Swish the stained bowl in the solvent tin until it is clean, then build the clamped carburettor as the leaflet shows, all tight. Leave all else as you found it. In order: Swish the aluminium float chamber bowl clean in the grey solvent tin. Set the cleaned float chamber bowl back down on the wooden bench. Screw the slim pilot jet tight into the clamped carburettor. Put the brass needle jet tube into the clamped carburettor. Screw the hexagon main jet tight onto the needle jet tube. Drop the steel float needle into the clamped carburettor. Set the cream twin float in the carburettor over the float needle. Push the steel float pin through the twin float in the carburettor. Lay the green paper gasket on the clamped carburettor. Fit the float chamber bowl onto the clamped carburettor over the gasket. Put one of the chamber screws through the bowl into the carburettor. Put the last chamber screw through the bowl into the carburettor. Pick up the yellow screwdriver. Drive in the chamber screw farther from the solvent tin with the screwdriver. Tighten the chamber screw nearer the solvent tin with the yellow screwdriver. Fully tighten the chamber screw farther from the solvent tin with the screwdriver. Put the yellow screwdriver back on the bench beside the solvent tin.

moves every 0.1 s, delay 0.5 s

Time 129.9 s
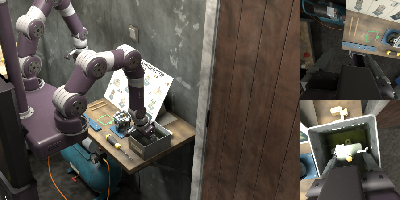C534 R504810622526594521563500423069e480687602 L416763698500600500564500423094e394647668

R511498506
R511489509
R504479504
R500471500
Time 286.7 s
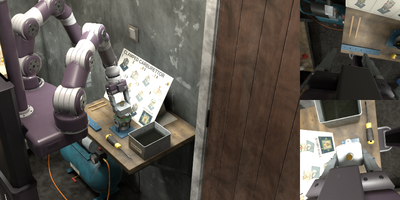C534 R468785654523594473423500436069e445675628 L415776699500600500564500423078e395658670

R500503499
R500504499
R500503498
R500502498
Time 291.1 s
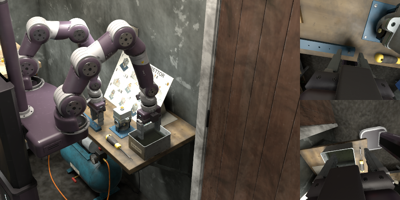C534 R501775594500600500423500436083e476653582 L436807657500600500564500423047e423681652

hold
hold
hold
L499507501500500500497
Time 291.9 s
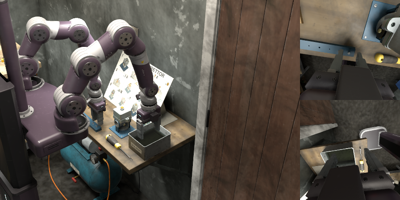C534 R501775594500600500423500436083e476653583 L436807657500600500563500423041e423681652

L499502500500500500497e500503501
L499499500500500500500
L499499500500500500497
hold
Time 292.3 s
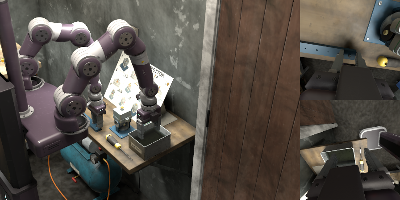C534 R501775594500600500423500436083e476653583 L436812657500600500563500423034e424685653

L499499500500500500497
hold
L499499500500500499497
hold
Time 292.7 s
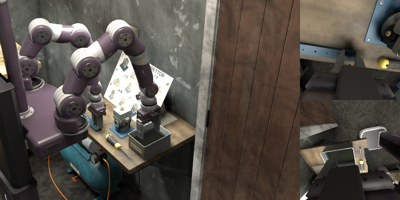C534 R501775594500600500423500436083e476654582 L436813657500600500563500423028e424687653

L499500500500500500497
hold
L499499499500500500497
hold
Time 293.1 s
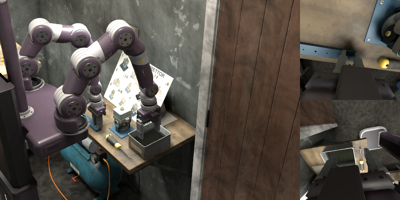C534 R501775594500600500423500436083e476654582 L436813657500600500563500423022e424687653

L499499500500500500497
hold
L499500500500500500497
hold
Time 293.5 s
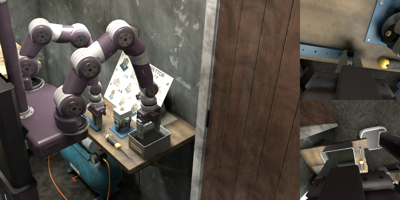C534 R501775594500600500423500436083e476654582 L436813657500600500563500423016e424687653

L499499500500500500497
hold
hold
hold
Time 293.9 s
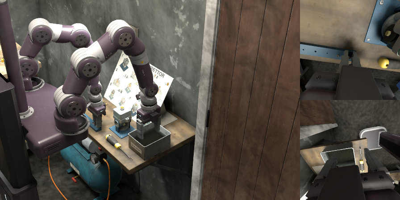C534 R501775594500600500423500436083e476654582 L436813657500600500563500423009e424687653

hold
L500487499500501500500
L502475499500505500500
L506466498500514499500
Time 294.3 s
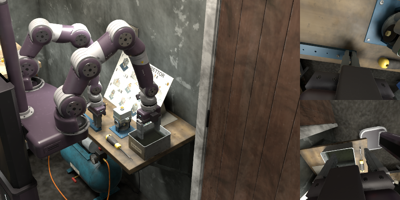C534 R501775594500600500423500436083e476654582 L436813657500600500563500423008e424687653

L510462496500523500500
L514455494500532500500
L517449493500538501500
L520447493500540501500
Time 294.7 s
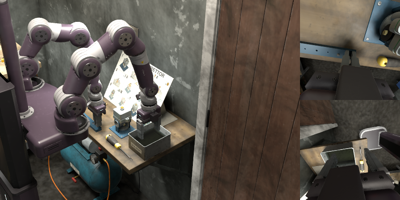C534 R501775594500600500423500436083e476654582 L436810657500600500562500422008e424685653

L522451492500540501500
L531464489500540500500
L542478486500541500500
L550490484500541500500
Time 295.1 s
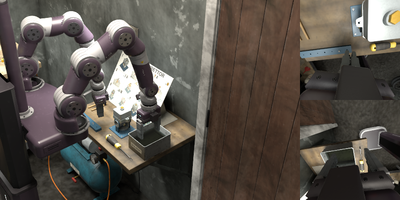C534 R501775594500600500423500436083e476654583 L441793656501600500530500405008e419672649

L552499483500538500500
L546512484500533500500
L535523487500526500500
L518529493500515499500
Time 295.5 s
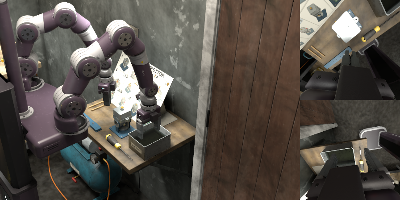C534 R501775594500600500423500436083e476654583 L453775652500600500473500404008e414660644

L505527498
L499517500
R498499500 L498506500
hold
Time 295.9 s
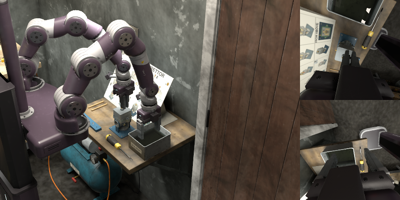C534 R501775594500600500423500436083e476654583 L473778646499600500429499430008e425667640

hold
hold
L498501501
L498503502
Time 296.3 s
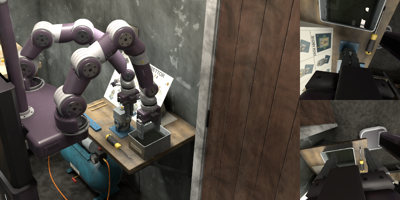C534 R501775594500600500423500436083e476654582 L477787645499600500423500436008e431676639

L497504503
L497504502
L497505502
L498505501
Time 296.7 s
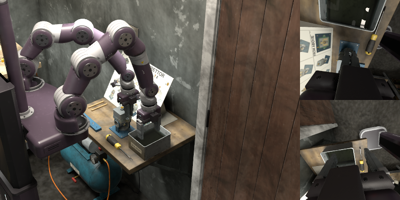C534 R501775594500600500423500436083e476654582 L476787644500600500423500436008e431677639

L498504500
L498503500
L499503500
L499502500
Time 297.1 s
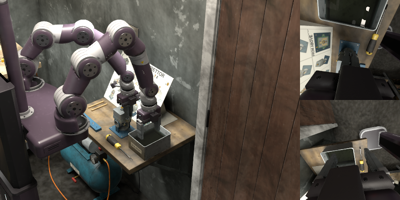C534 R501775594500600500423500436083e476654582 L476789645500600500423500436008e432678640

L499502500
L499502500
L499502500
L499502500
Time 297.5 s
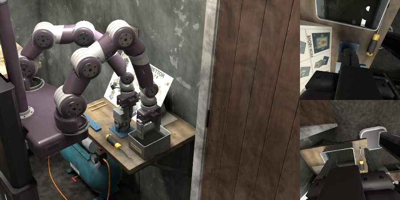C534 R501775594500600500423500436083e476654582 L476791646500600500423500436008e432679640

hold
L498502500
L498502500
L499502500
